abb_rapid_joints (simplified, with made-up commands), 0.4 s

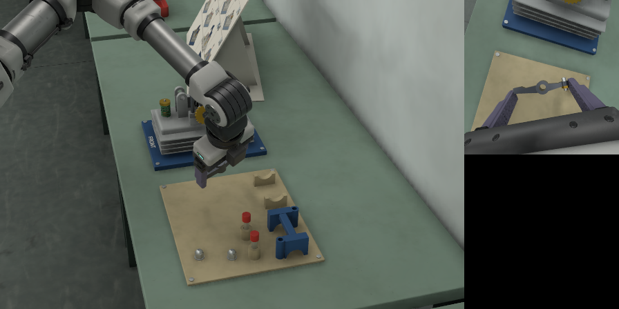R joints -34 109 109 117 97 87 1, 695 -53 926, 19 41 -89, 96 9 25, 90. Torso joints 684. Base. Camera 82 -1001 1695, 47 69 -55, 83 -56 -1
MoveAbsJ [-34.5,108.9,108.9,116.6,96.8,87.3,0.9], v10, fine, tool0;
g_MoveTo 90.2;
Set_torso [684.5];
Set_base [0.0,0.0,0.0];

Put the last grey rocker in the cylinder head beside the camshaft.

MoveAbsJ [-39.5,112.4,107.0,118.5,102.1,96.6,-40.1], v300, fine, tool0;
g_MoveTo 80.3;
Set_torso [683.5];
